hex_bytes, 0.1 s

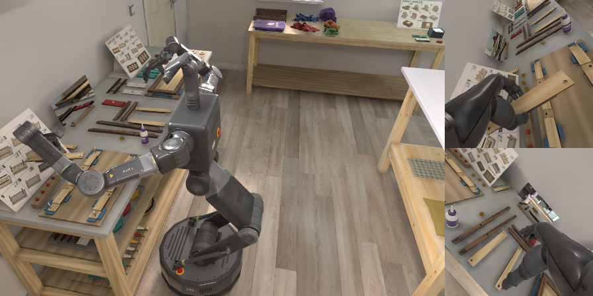R -358 845 1686, 0 100 0, -99 0 -11, 96, tips 15 -12 123, 21 106 124, 4 106 125, -13 107 122, -28 104 102. L -703 902 1085, -1 100 0, 13 0 -99, 33, tips 15 -23 124, 24 -71 125, 6 -71 125, -9 -36 62, -21 -40 54. Base. Camera 1119, 1 62 79, 100 -1 0

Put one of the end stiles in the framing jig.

7FD7FD80180080080000080080080080080080080080080080080080080080080086C8E78B780380386FD00800800800800800800800800800800800800800800800800800800
